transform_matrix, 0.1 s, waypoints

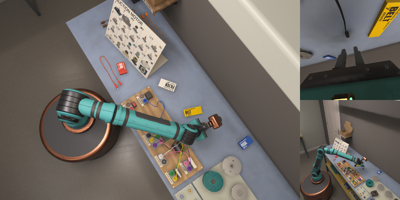R 456 -791 78, 52 -33 -79, 54 84 0, 24. Base. Camera 184 -614 1268, 19 14 -97, 57 -82 -1
matrix: -0.663 0.535 0.524 0.456 0.423 0.845 -0.328 -0.791 -0.618 0.005 -0.786 0.078; gripper: 0.024
base: 0.000 0.000 0.000

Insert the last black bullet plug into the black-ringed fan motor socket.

matrix: -0.659 0.539 0.524 0.457 0.421 0.842 -0.337 -0.793 -0.623 -0.002 -0.782 0.071
base: 0.001 0.001 0.000
